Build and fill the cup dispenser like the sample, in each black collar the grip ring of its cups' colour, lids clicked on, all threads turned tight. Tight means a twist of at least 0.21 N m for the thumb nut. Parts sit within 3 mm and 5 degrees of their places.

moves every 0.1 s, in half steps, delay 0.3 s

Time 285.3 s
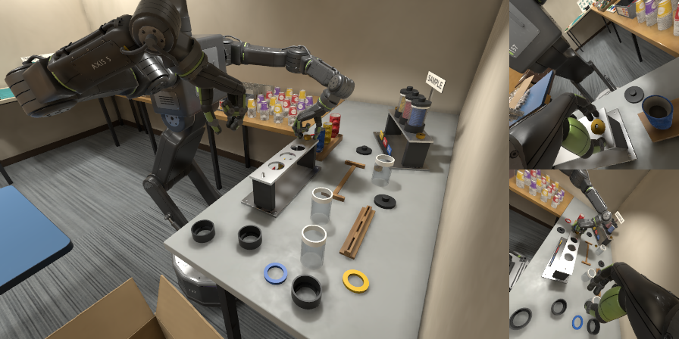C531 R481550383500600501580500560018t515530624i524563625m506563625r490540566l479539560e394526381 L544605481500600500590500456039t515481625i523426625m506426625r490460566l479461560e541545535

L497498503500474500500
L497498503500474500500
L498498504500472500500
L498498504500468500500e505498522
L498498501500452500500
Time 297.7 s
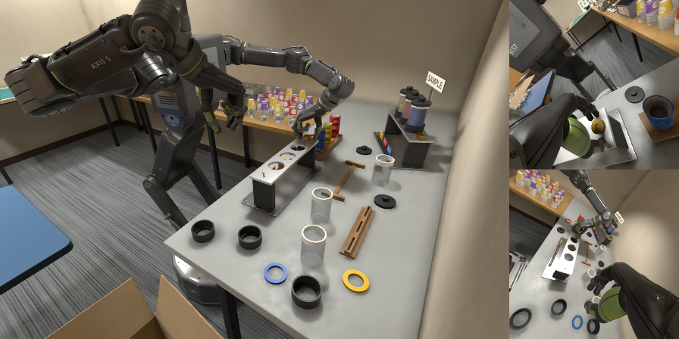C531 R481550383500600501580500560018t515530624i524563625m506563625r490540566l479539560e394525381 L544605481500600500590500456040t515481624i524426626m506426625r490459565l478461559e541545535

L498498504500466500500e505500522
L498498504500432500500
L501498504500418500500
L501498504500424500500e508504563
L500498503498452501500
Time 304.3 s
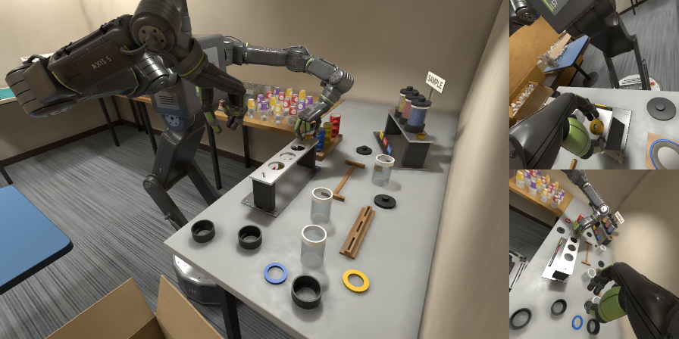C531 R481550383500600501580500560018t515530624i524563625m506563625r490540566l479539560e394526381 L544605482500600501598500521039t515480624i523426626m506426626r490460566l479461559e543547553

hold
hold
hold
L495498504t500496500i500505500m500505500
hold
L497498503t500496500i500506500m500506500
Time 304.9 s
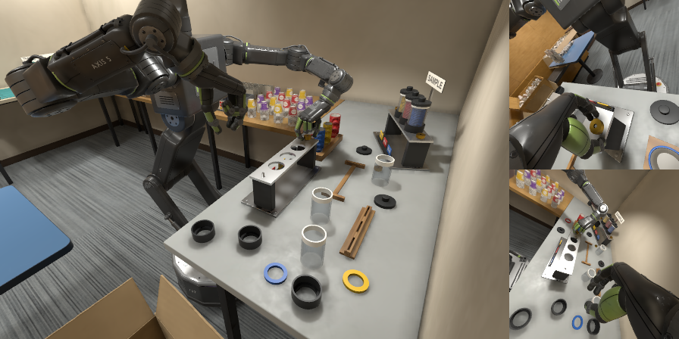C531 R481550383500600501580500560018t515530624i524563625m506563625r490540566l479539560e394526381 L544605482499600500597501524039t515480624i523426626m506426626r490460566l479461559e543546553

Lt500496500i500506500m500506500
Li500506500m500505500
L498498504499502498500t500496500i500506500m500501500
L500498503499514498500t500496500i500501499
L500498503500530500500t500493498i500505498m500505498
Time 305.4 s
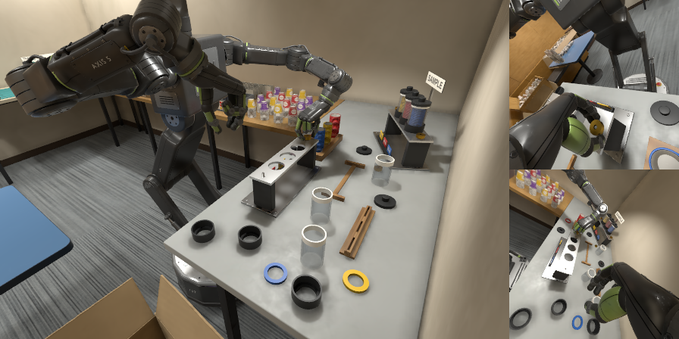C531 R481550383500600501580500560018t515530624i524563625m506563625r490540566l479539560e394526381 L544605482499600500597501524027t515475624i523434626m506433626r490460566l479461559e543546553

L500498503500536500500t502478493i498513496m499514495r500500497l500500498
L501498502500536500500t502470488i498517494m499518492
L501498502500538500500m499516493r500500497l501500497
L500496500500538500500t501469487i497517493m500517492r500500497l501499497
L498496501500538500500t500466485i496519493m500519491r500500497
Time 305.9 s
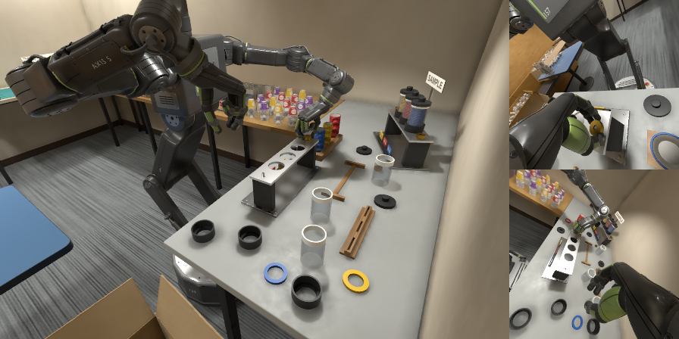C531 R481550383500600501580500560018t515530624i524563625m506563625r490540566l479539560e394526381 L544605482499600500600501499020t518471624i524437625m505435625r490460564l479461558e543546547

L500496503500538497500t499462482i496521492m500520490r500500497l500500498e494490468
L500496503500538497500t497463481i497521491r500500497l500500498
L501496502500536500500t495464482i497522491l500500498
L498496501500522500500t493465482r500499497l500499498
L498496501
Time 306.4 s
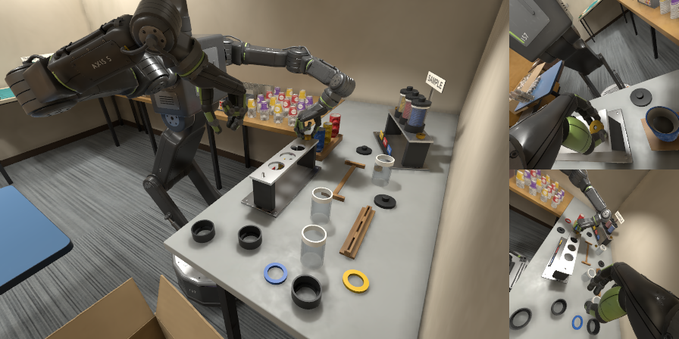C531 R481550383500600501580500560018t515530624i524563625m506563625r490540566l479539560e394526381 L544605482500600500595500468017t523469623i523437625m503437625r490460560l479460555e542546540

Lt491466483i497523490m503519490l500499498
hold
Lt489466483m503520490r499499499l500499499
Li497521491
Lt488466482r499498499
hold
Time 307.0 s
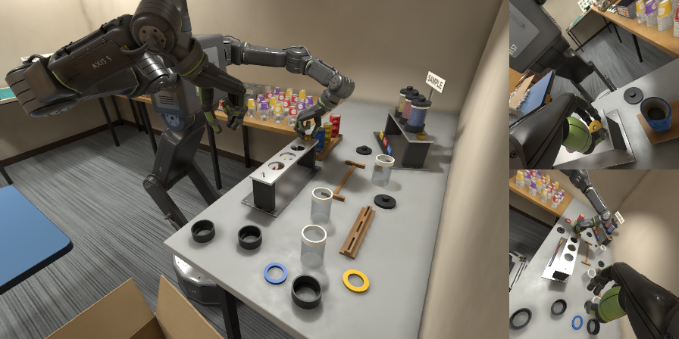C531 R481550383500600500580500560018t515530624i524563625m506563625r490540566l479539560e394526381 L544605482499600500590501456015t524468623i524438625m502437624r490459557l478459551e541545536

Lt495474488i495512495m504518491
Lt496491497i497503499m502506498r500501500
Lt500501500i499498500m500499500
Lt499503500i500497500m499497500
Lt499505500i500496500m499496500
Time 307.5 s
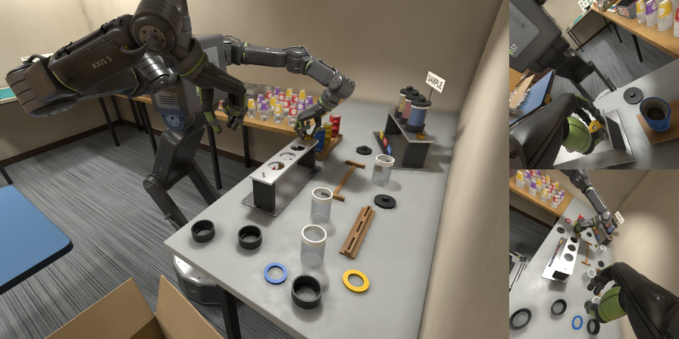C531 R481550383500600501580500560018t515530624i524563625m506563625r490540566l479539560e394526381 L545605482500600500590501456013t523468623i527442624m501437625r490457556l478458551e541545536

Lt495511501i500488500m501489500r500501504l500502504
Lt492512501i500487500m503490500l500501503
Lt493508501i497490500m503495500r500501507l501502506
Lt496502500i497497500m504500500l501501504
Lt498499500r500500504l500500503
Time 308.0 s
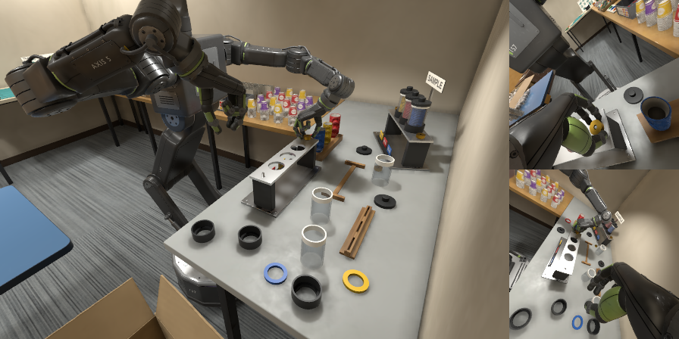C531 R481550383500600501580500560018t515530624i524563625m506563625r490540566l479539560e394526381 L544605481500600500590500456031t521476623i527431625m501428625r490459558l478460553e541545536

Lr500500502l500500502
Lm501500500r500500502
hold
Ll501500501
hold
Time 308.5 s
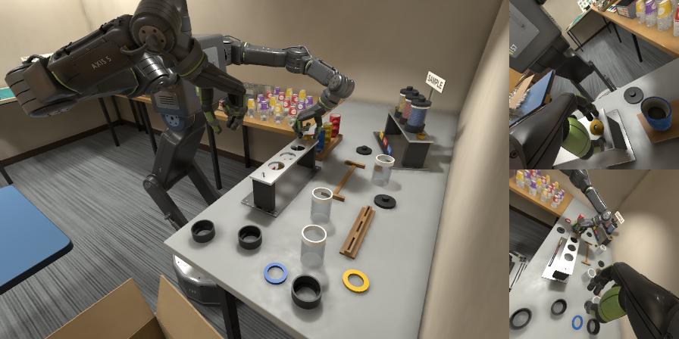C531 R481550383500600501580500560018t515530624i524563625m506563625r490540566l479539560e394526381 L544605482500600500590500456040t515481624i524425625m506426625r490460565l478461559e541545536

hold
L498498501500488500500t500496500i500503500m500505500
L497498500500476500500
L498498501500482500500i500503500
Lt500497500i500503500m500505500
Lt500497500
Li500503500m500505500
Lt500497501i500503501m500499500
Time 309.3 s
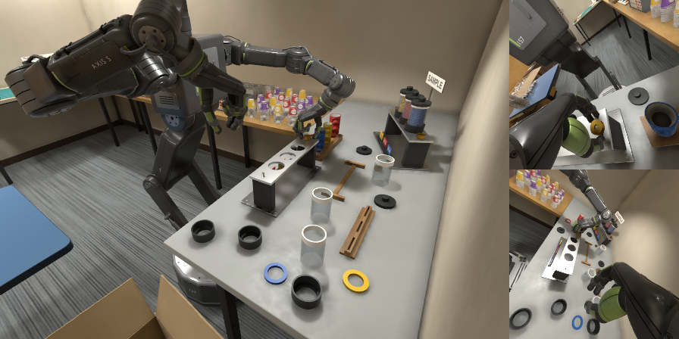C531 R481550383500600501580500560018t515530624i524563625m506563625r490540566l479539560e394526381 L544605481500600501594500467032t515477624i524428625m506431625r490460566l479461559e541546538

Lt500497501m500499500
L501498504498502501500t500501500i500504500
L499498506498504501500i500506500
L499500508499506498500i500506500
L501498507499506498500t501480495i499508498m500509497r500500499l500500499
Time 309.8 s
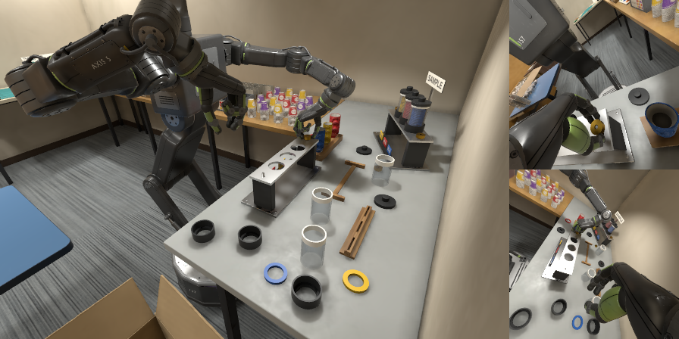C531 R481550383500600501580500560018t515530624i524563625m506563625r490540566l479539560e394526381 L544605481500600501594500467027t515474625i524432626m506432625r490460566l479461559e541546538

L502498506500506500500t503466488i498514495m499516494r500500497l500500497
L502498506500506500500t504464486i497515494m499517493
L501498507500508500500i497514494r500500497
L499498508500508500500i497515494m500518492r500500497l501499498
L500498510502506499500t504465484i498516494m500520491l501499498e501492492
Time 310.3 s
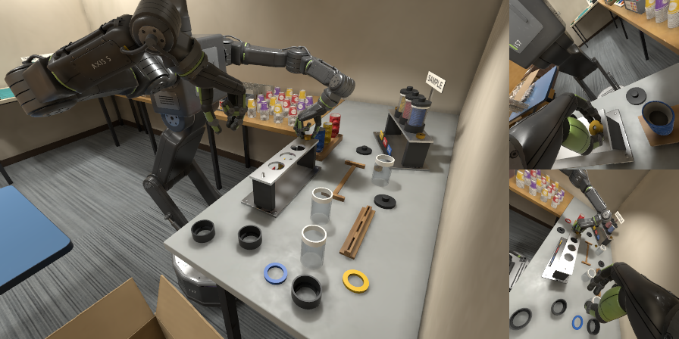C531 R481550383500600501580500560018t515530624i524563625m506563625r490540566l479539560e394526381 L545605482500600500593500462020t515471624i524437625m506433625r490460565l479461558e541546538

L500498510500506500500t505461481i498518493m500522490r500500497l501499498
Lt506457477i498519492m500524488r500499497l500500498
Lt506455475i497518492m500525488l500500498
Lr500499497l500500498
Li496515493m498526487l500499498
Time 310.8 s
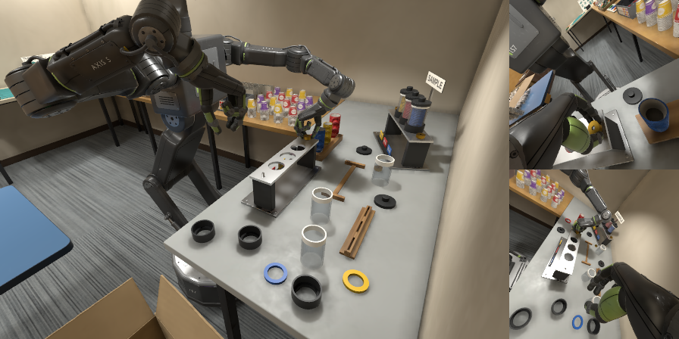C531 R481550383500600501580500560018t515530624i524563625m506563625r490540566l479539560e394526381 L545605483500600500590500456017t515470624i524441624m505434625r490460560l479460554e542545538

L494496499t502461477i498510496m494529485r500499498
Lt501474483i497516493m496522489
Lt503479487i496520492r500499499l500499499
Lt505481487i496521491m499520490r499499499
Li499523490
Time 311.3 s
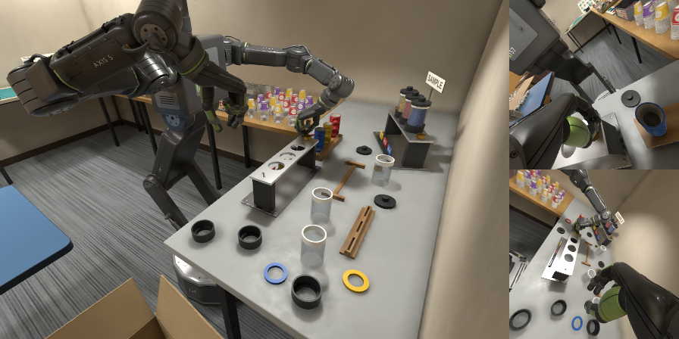C531 R481549384500600500580500560018t515530624i524563625m506563625r490540566l479539560e395526381 L545605486499600501590501456000t517446616i523442623m505440623r490459557l478459551e542545539

Lt502492495i499515494m498513493r500500502l500501501
Lt499518506i498495500m499499498r500502506l501501503
Lt499536509i501483501m499488500r501503507l501503506
Lt500537510i501483502m500487501r500501507l501502507
L503500495499498498500t499543510i500487501m500487501
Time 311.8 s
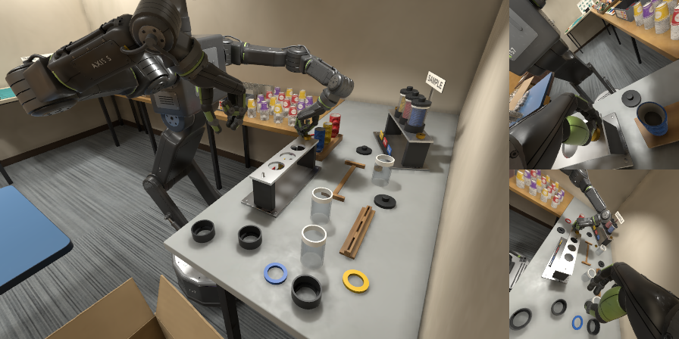C531 R481550383500600500580500560018t515530624i524563625m506563625r490540566l479539560e395526381 L545605485499600501589501455000t515443615i523444624m506438625r490458557l478459551e542545538

Lt497543507m500495500r500499503l500500503
Lt497543505m500499500r500500502
L504514502t497540503m500502500l500500501
Lt498512501
Lt499488501
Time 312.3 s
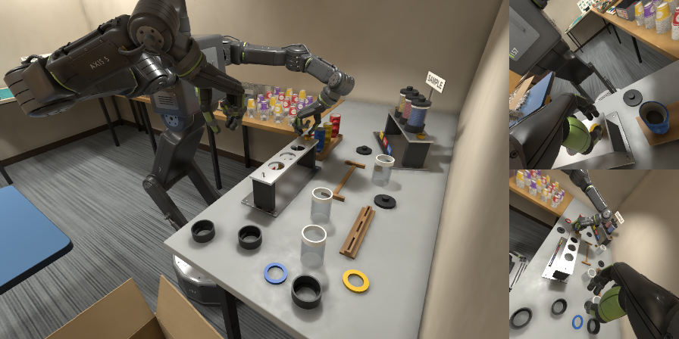C531 R480550383500600501580500560018t515530624i524563625m506563625r490540566l479539560e395526381 L544603483500600500590500456023t518464620i523426625m506424625r490459565l479461559e542544537

Lt500482501
Lt501486500
hold
hold
hold
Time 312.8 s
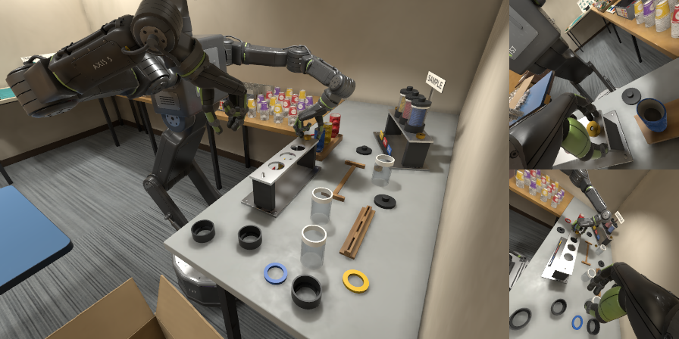C531 R481550383500600501580500560018t515530624i524563625m506563625r490540566l479539560e394526381 L545605483500600500590500456044t514485625i523426625m506426625r490460566l479461560e542545538

hold
hold
hold
hold
hold
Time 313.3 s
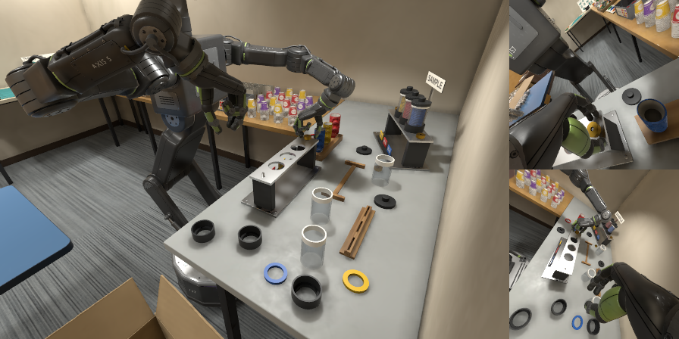C531 R481550383500600501580500560018t515530624i524563625m506563625r490540566l479539560e394526381 L545605483500600500590500456039t515481624i523426625m506426625r490460566l479461560e542545538

L500486503
L500474503
L498468504
L498468504500492500500e502474506
L500480503500454500500e508476525
L500492503500414500500e512492558
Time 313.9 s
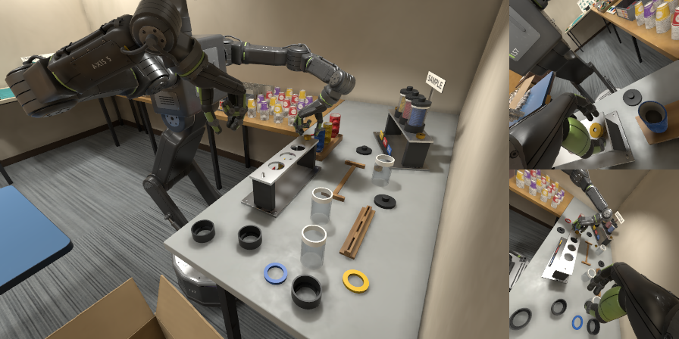C531 R481550383500600501580500560018t515530624i524563625m506563625r490540566l479539560e394526381 L545601483500600500590500456039t515481624i523426625m506426625r490460566l479461560e542543538

L501500504500394500500e511512585
L501500504498390501500
L498498504498388501500
L497496503498390501500e492494603
L498498501500392500500
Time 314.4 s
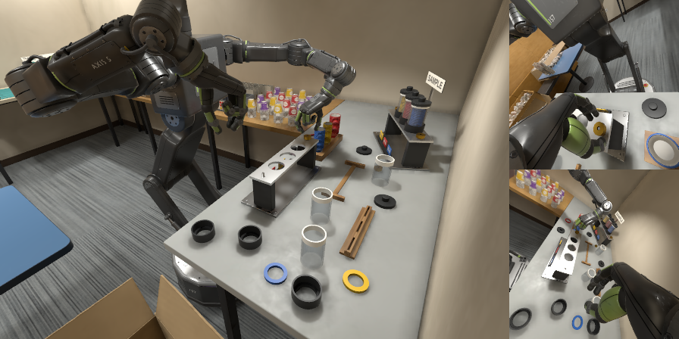C531 R481550383500600501580500560018t515530624i524563625m506563625r490540566l479539560e394526381 L545599483500600501596500528039t515481624i523426625m506426625r490460566l479461560e544541556

L501498502497398500500
L503498503495428504500e488484554
L504498505492462512500
L507498505491476518500
L508500506489478522500
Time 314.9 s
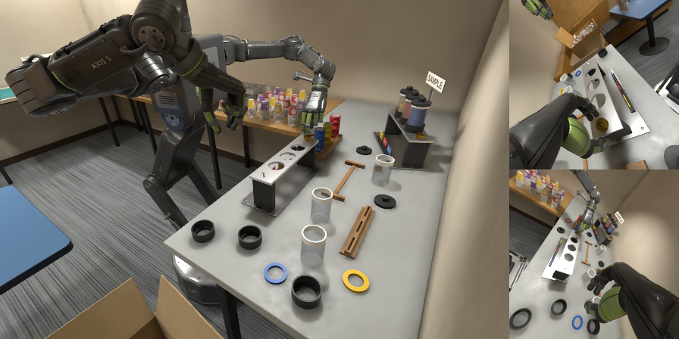C531 R481550383500600501580500560018t515530624i524563625m506563625r490540566l479539560e394526381 L545598484499600500538501593039t515481624i523426625m506426625r490460566l479461560e541538578

L509500508491476523500
L509500508492476525500
L508500506492476528500
L508502506492474528500
L508502506493476526500
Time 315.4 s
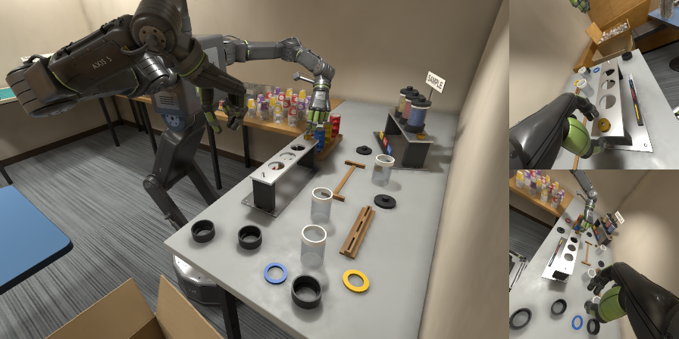C531 R481550383500600501580500560018t515530624i524563625m506563625r490540566l479539560e394526381 L547598484480597489514514598039t515481624i523426625m506426625r490460566l479461560e539542583

L509502508495476528500
L508500506496476529500
L508500506499478530500
L508502506499478530500
L508502506499478530500e498506501
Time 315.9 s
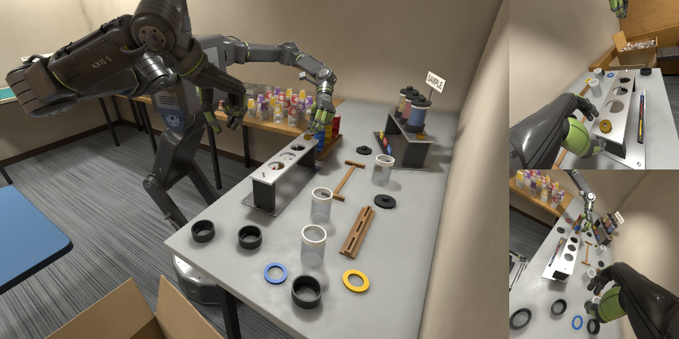C531 R481550383500600501580500560018t515530624i524563625m506563625r490540566l479539560e394526381 L548599485461589478489519598039t515481624i523426625m506426625r490460566l479461560e537546586

L508502506500480531500
L508500506501480530500
L507502505503482532500
L507502505501484530500
L507502505502486527500e497520497
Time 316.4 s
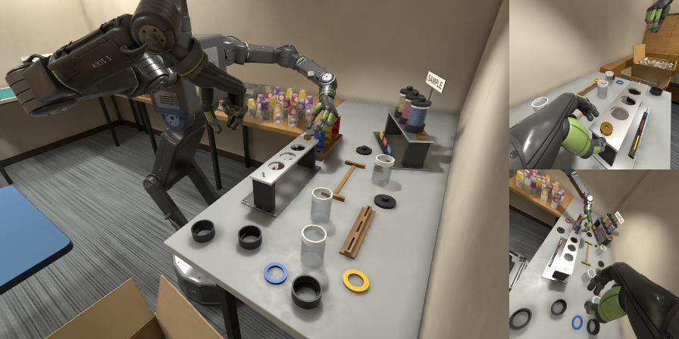C531 R481550383500600500580500560018t515530624i524563625m506563625r490540566l479539560e394525381 L550599485441573467463512592039t515481624i523426625m506426625r490460566l479461560e536549588

L504502505502488522500e496524498
L501502504503494513500
L500498503501498504500
hold
hold
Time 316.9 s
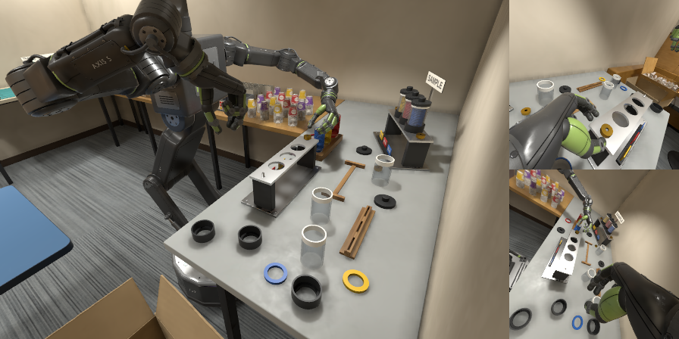C531 R481550383500600501580500560018t515530624i524563625m506563625r490540566l479539560e394526381 L552599486430560461451500587039t515481624i523426625m506426625r490460566l479461560e535553588

hold
Lt500502500i500497501m500502499
Lt500511501i498487502m499515490
Lt500522501i495477501m499525474
Lt500527499i494474498m500527459
Lt500522497i494481496m501515462
Li496491497m501506479
Lm500502492
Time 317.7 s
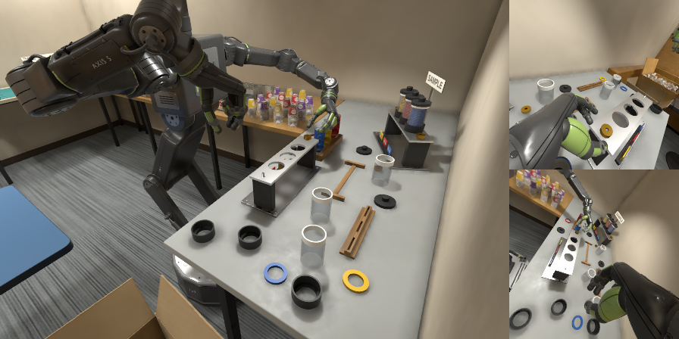C531 R481550383500600501580500560018t515530624i524563625m506563625r490540566l479539560e394526381 L552599486430560461451500587053t515496626i520408627m505447607r490460566l479461560e535553588

Lm500500496
hold
hold
hold
hold
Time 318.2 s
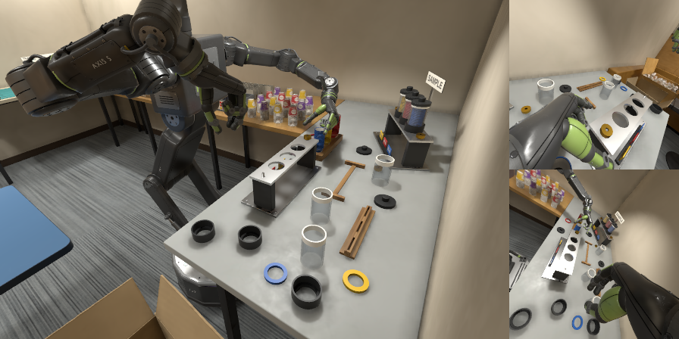C531 R481550383500600501580500560018t515530624i524563625m506563625r490540566l479539560e394526381 L552599486430560461451500587070t515512623i515397625m506457576r490460566l479461560e535553588

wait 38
L492502499t500491502i500504501
L486508496t500482502i500512501
L485510494i500512500
L485510494t500488500i500508499
L485510494t500490499i500509499
L485510494t500487500i500513500
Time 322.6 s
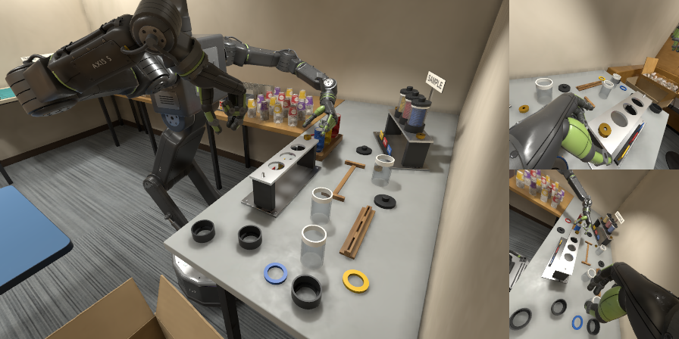C531 R481550383500600501580500560018t515530624i524563625m506563625r490540566l479539560e394526381 L550600485430560461451500587055t515501625i515405626m506456575r490460566l479461560e534554588

L486508493t500494500i500513500
L485508494t500496500i500505500
L485510494t500498500i500504500
L486510493
L490504498t500502500i499500500
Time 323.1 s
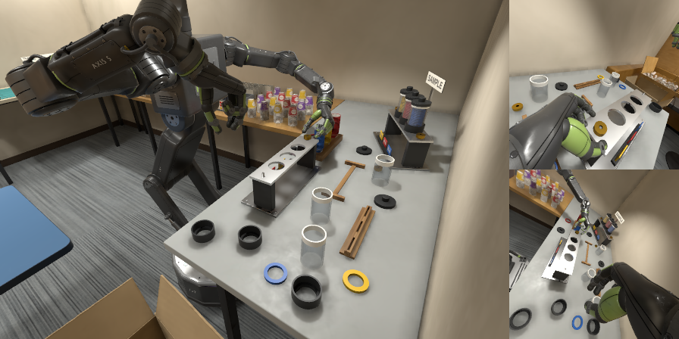C531 R481550383500600501580500560018t515530624i524563625m506563625r490540566l479539560e394526381 L546603483430560461451500587031t515485624i515422625m506456575r490460566l479461560e534555588

Lt501490499i501511499m500500498r500500499l500500499
L500498503t500499500i500501500m500500499r499500500l501500500
Lt501487498i501512498m500500498r500500498l500500499
Lt499503500i499495500m500500501r500500501l500500501
hold
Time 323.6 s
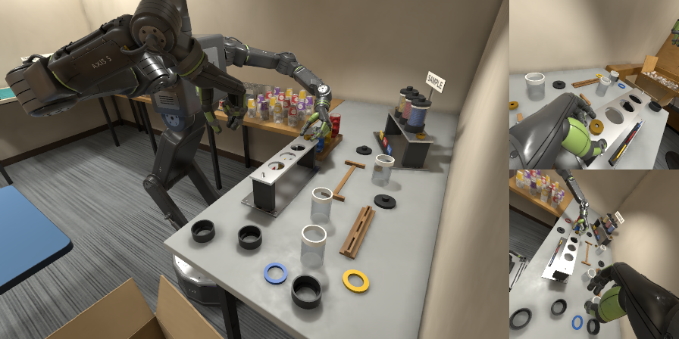C531 R481550383500600501580500560018t515530624i524563625m506563625r490540566l479539560e394526381 L544605482430560461451500587023t515481624i516428625m506456574r490460566l478461559e534556587

Lt499499501i499497501r500500501
Lt500496501i500498501
Lt500495500
Lt500495500
Lt500495500i500499500
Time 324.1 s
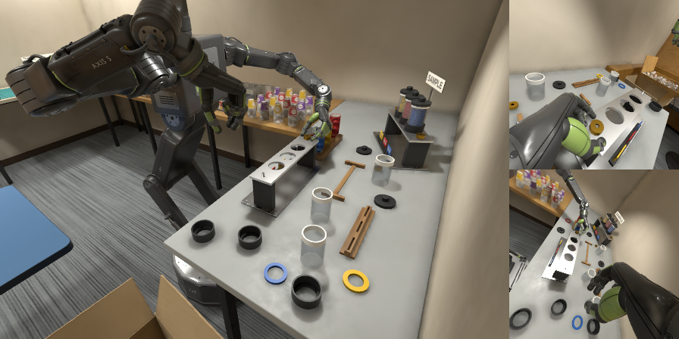C531 R481550383500600501580500560018t515530624i524563625m506563625r490540566l479539560e394526381 L544605482430560461451500587021t515477624i515426625m506457574r490460566l478461560e534556587

hold
Lt500496499i500506499
Lt502479493i502524494m500500498r500500498l501500498
Lt505461481i506541483m500500497r500500497l501500497
Lt508450469i509547472m500500497r500500497
Lm500500497r500500497l501500497
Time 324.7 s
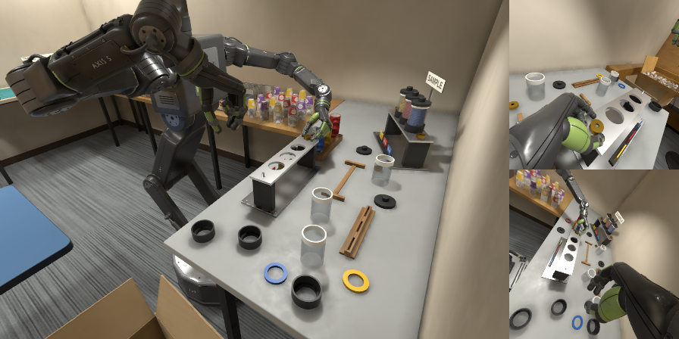C531 R481550383500600500580500560018t515530624i524563625m506563625r490540566l479539560e394526381 L544605482430560461451500587013t515472624i516431625m506457574r490460566l478461560e534556587

Lt508451469i509547471m500500497r500500497
Lt508452470m500500497r500500497l501500498
Li509549471m500500497r500500497l500500498
Lt508454471m500500497l500500498
Lm500500497r500499497l500500498
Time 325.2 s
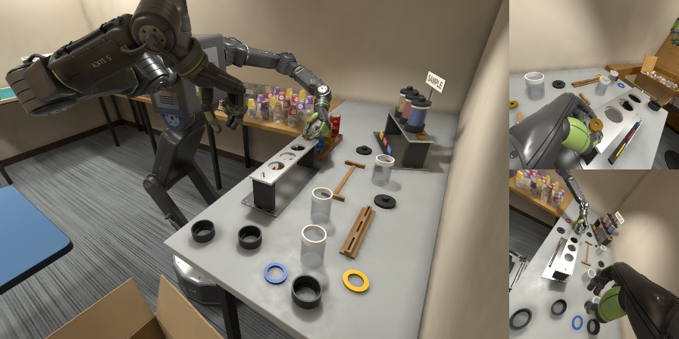C531 R481550384500600500580500560018t515530624i524563625m506563625r490540566l479539560e395525381 L544605482430560461451500587009t514467623i516430624m506457569r490460562l479461556e534556587

hold
Lm500499497r500499498l500499498
L502496496499506498500
L503496495499516498500
L505496493500526500500m500499499r499499499l500499499
L504496492500528500500
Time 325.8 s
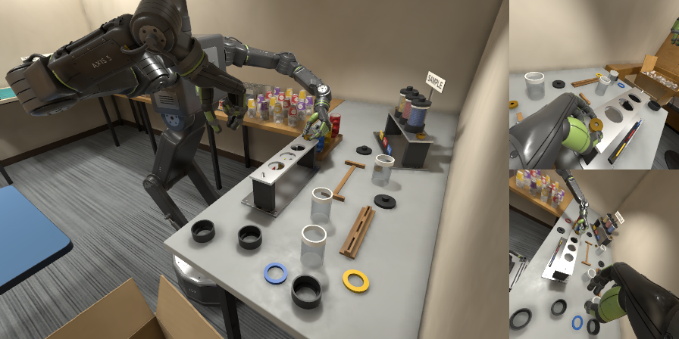C531 R481550383500600500580500560018t515530624i524563625m506563625r490540566l479539560e395525381 L544605482430559461451499587009t514468623i516431624m506456565r490459558l479461552e534556587

L502496493500528500500
L502494493500530500500t506452470i509547473r500498499l500499500
L501494494499530498500
L499494493497530500500e512498443
L499494493498532501500
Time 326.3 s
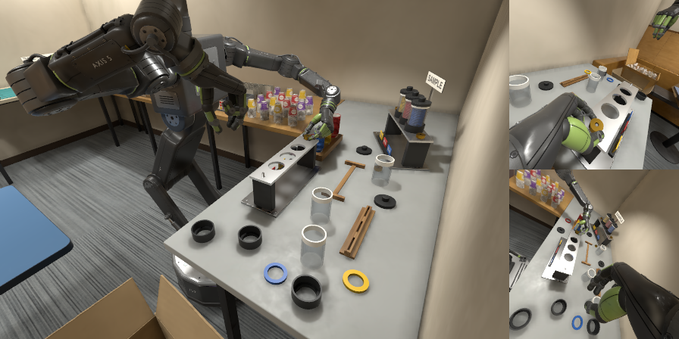C531 R481550383500600500580500560018t515530624i524563625m506563625r490540566l479539560e395525381 L544606482423560477471499596010t517469624i515432623m506455563r490458556l478459551e537558578

L499494493500532500500
L498492494500526500500
hold
L506492498500504500500
hold
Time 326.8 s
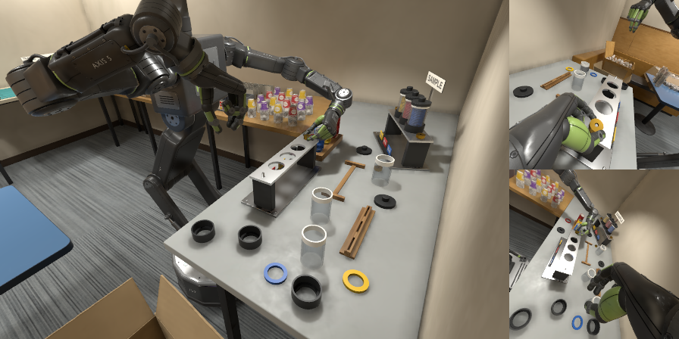C531 R481550383500600500580500560018t515530624i524563625m506563625r490540566l479539560e394526381 L544606482420559500500500600009t518468624i516433623m506455563r490457556l478458551e540559562

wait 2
Lt500473489i504526491
Lt501500500i500501500
Lt500502500i500498500
Lt500502499i500495500
Lt499511499i500490501m500501503r500501502l500501501
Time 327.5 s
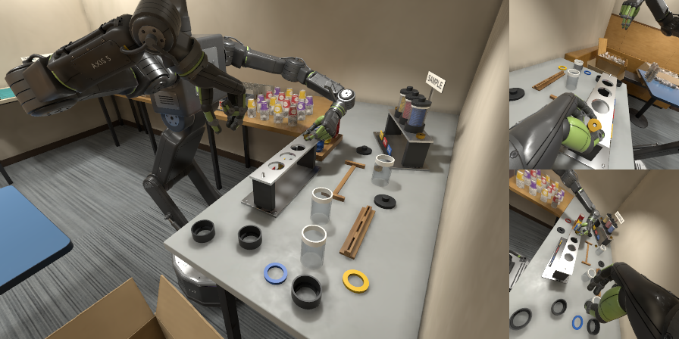C531 R481550383500600501580500560018t515530624i524563625m506563625r490540566l479539560e394525381 L543606481420559503503500600010t518469624i515434623m506455563r490457556l478458551e540559561

Lt498512499i500489501m500501506r500502505l500500503
Lt497511500i500494502r500501504l500501504
Lt498503500i500501501m500500506r500502506l501503504
Lm500500506r500501505l501502505
Lt499497500m500501505
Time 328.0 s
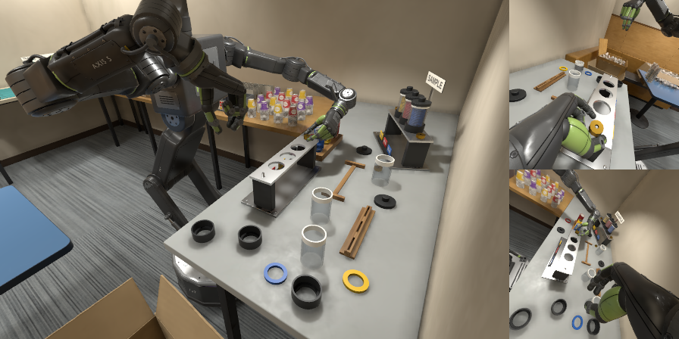C531 R481550383500600501580500560018t515530624i524563625m506563625r490540566l479539560e394526381 L545605481420559503503500600028t517482624i515422624m506456567r490458559l478459553e540559560

Lr500500502
Lr500500502l500500502
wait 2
L500480503t500502500i500498500
L500456503
L498432501
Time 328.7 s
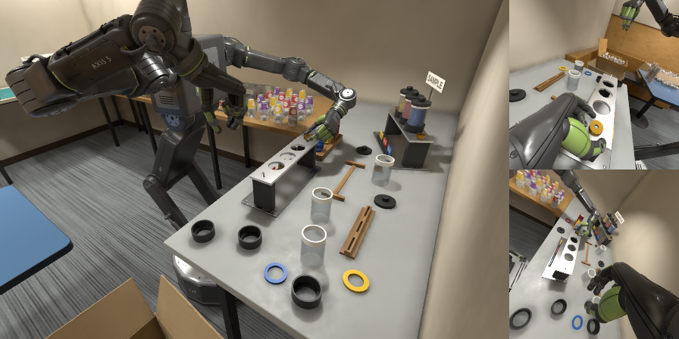C531 R481550383500600501580500560018t515530624i524563625m506563625r490540566l479539560e394526381 L544605481420559503504500600026t515482624i515425625m506457574r490459566l478461559e540559560

L498422501e509460514
L500428503
L498444504
L498468504
hold
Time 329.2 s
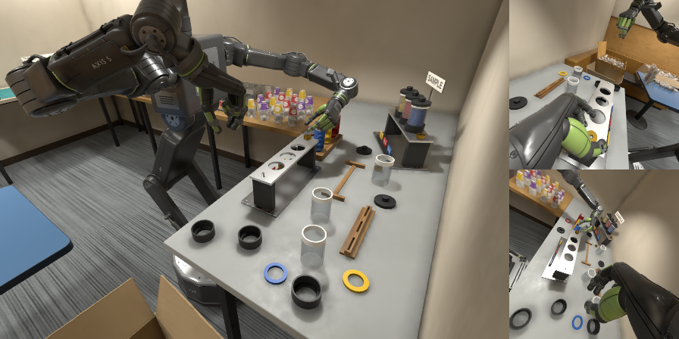C531 R481550383500600501580500560018t515530624i524563625m506563625r490540566l479539560e394526381 L544591481420560503503500600029t515484624i515423625m506457574r490459566l478461560e542551564

hold
hold
B503500498
B512499492
B524498484
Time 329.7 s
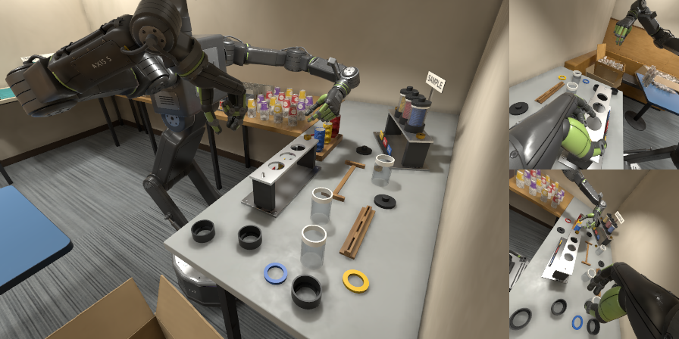C531 R481550383500600501580500560018t515530624i524563625m506563625r490540566l479539560e394526381 L544585481420559503503500600029t515484624i515423625m506457574r490459566l478461560e542549565

B535497476
B544496471
B547495469
B546495469
B542496472
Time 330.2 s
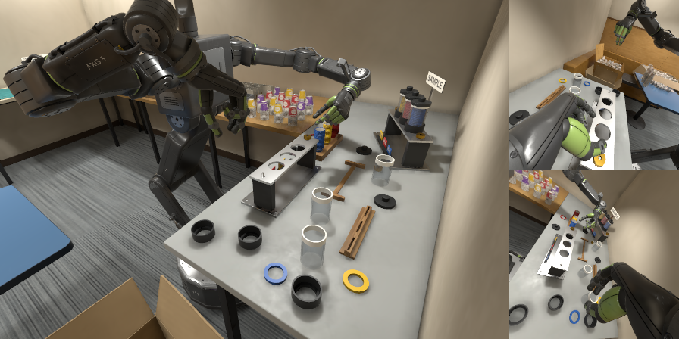C531 R484550373500600500584500554018t515530624i524563625m506563625r490540566l479539560e398525376 L554585466420560508510500599029t515484624i515423625m506457574r490459566l478461560e558550549

B534497477
B523498484
B511499492
hold
hold
